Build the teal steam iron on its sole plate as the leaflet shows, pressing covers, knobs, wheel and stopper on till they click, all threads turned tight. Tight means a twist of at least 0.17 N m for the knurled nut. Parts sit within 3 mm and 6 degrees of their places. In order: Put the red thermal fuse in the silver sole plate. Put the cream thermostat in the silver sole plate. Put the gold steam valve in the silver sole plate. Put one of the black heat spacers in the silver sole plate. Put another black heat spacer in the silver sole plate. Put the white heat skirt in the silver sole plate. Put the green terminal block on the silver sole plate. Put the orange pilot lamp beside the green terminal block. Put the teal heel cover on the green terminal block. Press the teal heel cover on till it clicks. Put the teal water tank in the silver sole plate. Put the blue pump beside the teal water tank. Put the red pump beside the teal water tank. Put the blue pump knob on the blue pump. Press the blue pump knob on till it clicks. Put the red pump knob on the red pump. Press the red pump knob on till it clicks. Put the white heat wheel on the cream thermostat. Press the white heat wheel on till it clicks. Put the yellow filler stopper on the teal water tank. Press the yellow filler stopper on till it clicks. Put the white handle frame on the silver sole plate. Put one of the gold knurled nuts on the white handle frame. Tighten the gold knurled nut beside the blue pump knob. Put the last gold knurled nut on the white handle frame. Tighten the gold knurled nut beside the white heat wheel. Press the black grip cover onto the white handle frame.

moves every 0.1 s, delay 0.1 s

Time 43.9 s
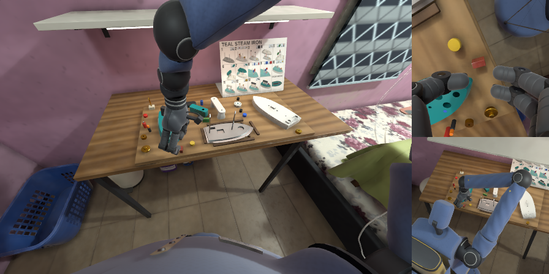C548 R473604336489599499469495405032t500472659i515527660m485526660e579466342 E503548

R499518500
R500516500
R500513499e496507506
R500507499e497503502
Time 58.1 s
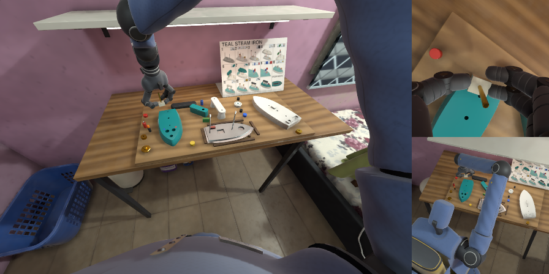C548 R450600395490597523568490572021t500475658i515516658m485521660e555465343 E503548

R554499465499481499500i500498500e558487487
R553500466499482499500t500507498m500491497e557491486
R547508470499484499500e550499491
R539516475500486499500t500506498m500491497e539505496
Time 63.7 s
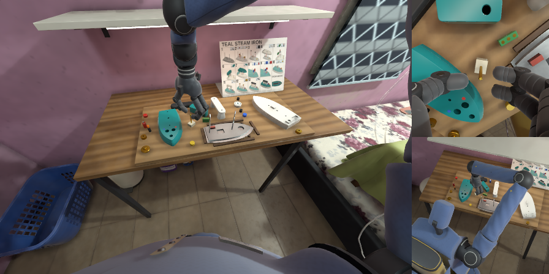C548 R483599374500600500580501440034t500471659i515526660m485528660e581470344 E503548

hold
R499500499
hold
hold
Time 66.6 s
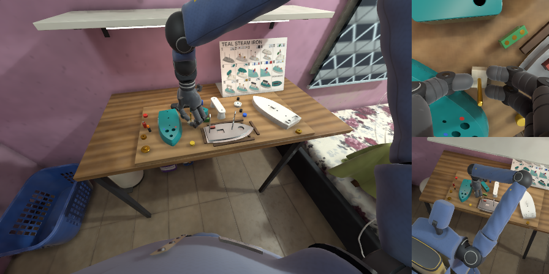C548 R483609374501600500578499438017t500478658i515517660m485518660e579475348 E503548

Rt500505498i500495498m500496499
hold
Rt500506497i500494498m500495498
R499496499
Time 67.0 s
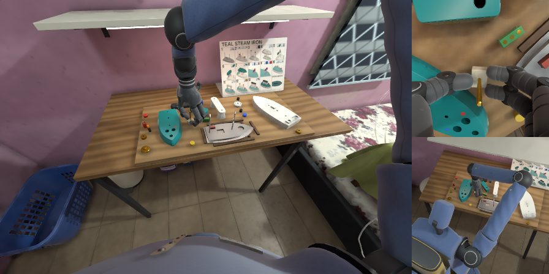C548 R483608374501600500578499438016t500479659i515517660m485517660e579474348 E503548

R499484499
R500468499500501499500
R503452497500503499500e508475480
R509444493500506500500e515472475
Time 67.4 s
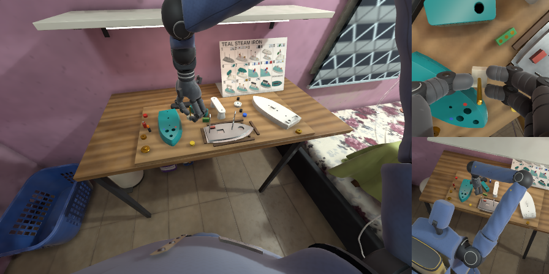C548 R484596373501600500577499436016t500479659i515517661m485517660e581468342 E503548

R526452486500516500500e532479475
R543467480499527499500e547489477
R554480476499533499500e556498478
R556490474499535499500e558504479
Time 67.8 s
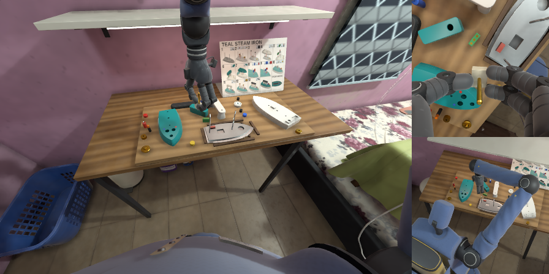C548 R496581368501600500557499418016t500479659i515517661m485517660e593461334 E503548

R549510477499531499500e549513488
R538531482499524499500
R521547490499513499500
R507552496499505499500e503529523
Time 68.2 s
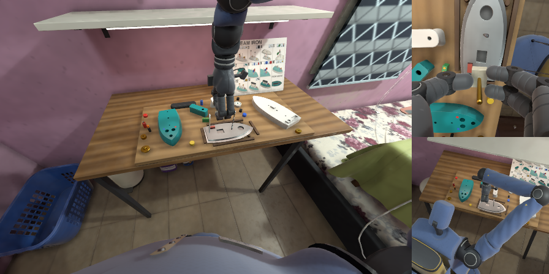C548 R516591359501600499519499402016t500478659i515517661m485517660e615469331 E503548

R500543498e496523520
R499528499
R499512498
hold
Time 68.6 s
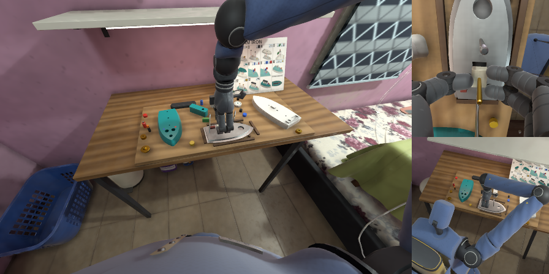C548 R516604358502600498518498402016t500479659i515517661m485517660e613476336 E503548

R499499499
hold
hold
hold
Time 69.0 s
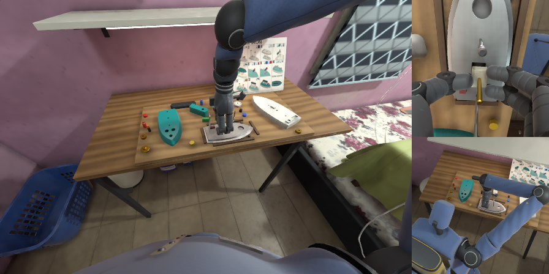C548 R516604358502600499518498402016t500479659i515517661m485517660e613476337 E503548

Rt500507497i500493497
R500498499
hold
R499498500
hold
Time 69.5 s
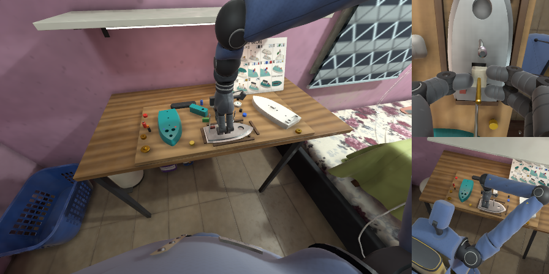C548 R516604358502600499518498402016t500478659i515517661m485517660e614476337 E503548

hold
R499505499502499499500
R499511499
R499513499502500500500
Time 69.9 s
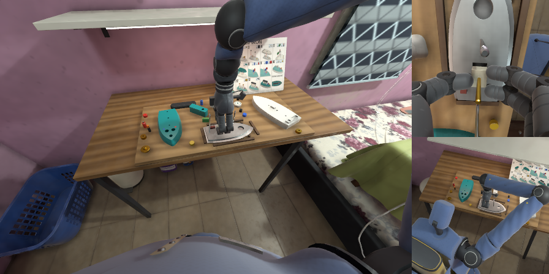C548 R516606359503600500519500402016t500478659i515517661m485517660e612477338 E503548

R500512499501500500500
R499508499
hold
R498504499
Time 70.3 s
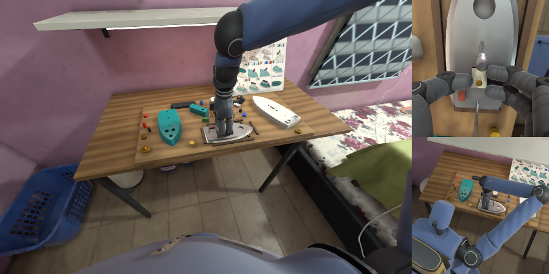C548 R516609359502600501519501402017t500478659i515517661m485518659e612479339 E503548

hold
R498502499
R498495499t500507497i500493496m500496500
R498488499e501493495
R499489499e501493495
R499494498
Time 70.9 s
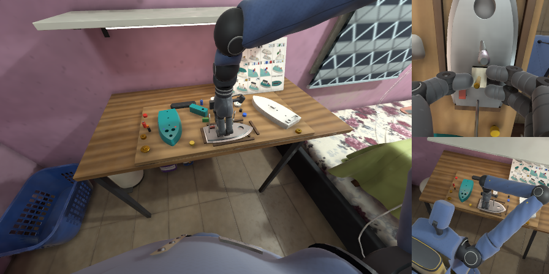C548 R516606359502600501519501402016t500478659i515517660m485517660e612476337 E503548

R499498499
hold
hold
hold
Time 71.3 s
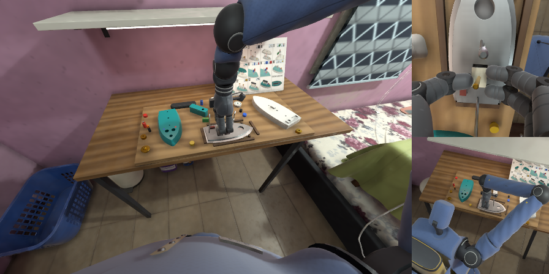C548 R516606359503600501519501402016t500478659i515517660m485517660e612476337 E503548

R499499498503500494500
R498500498506500488500
R496500497508500485500
R496500497507501486500
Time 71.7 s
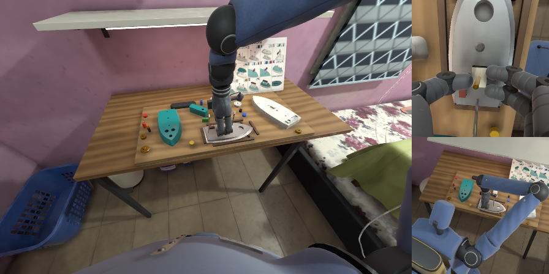C548 R516606359513599506520504402016t500478659i515517660m485517660e598471339 E503548

R499500498505501491500
R500500500502500497500
hold
hold
